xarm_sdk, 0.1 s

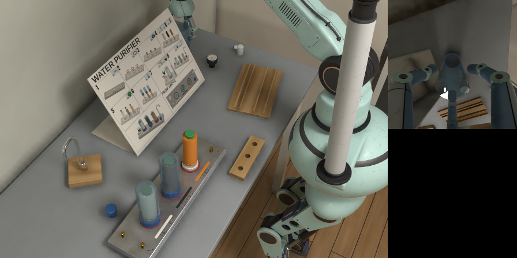R 611 -176 126, 0 0 -100, -71 -70 0, 67, tips 0 -42 146, 36 21 146, -36 21 146. Base. Camera -135 1033 1189, 33 -57 -75, -87 -50 0
arm.set_servo_cartesian([610.7, -176.0, 126.0, -179.9, 0.1, -45.5])
arm.set_gripper_position(402)
arm.move_thumb(0.0, -41.8, 146.3)
arm.move_index(36.0, 20.6, 146.1)
arm.move_middle(-36.1, 20.8, 146.4)
base.move(0.0, 0.0, 0.0)

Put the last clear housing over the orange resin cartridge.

arm.set_servo_cartesian([610.6, -176.1, 126.1, -179.9, 0.1, -45.5])
arm.set_gripper_position(279)
arm.move_thumb(0.0, -30.8, 146.3)
arm.move_index(26.0, 15.6, 146.1)
arm.move_middle(-26.1, 14.8, 146.4)
base.move(0.0, 0.2, 0.0)
